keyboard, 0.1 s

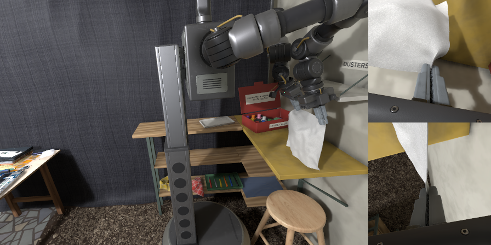R 514 302 688, 30 93 -20, 95 -29 7, 2. L 528 308 892, 47 88 1, 0 -1 100, 2. Base. Camera 548, -3 36 93, 100 8 0

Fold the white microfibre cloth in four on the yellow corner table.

R> a3 f5 j1 x1 L> a3 f5 x1
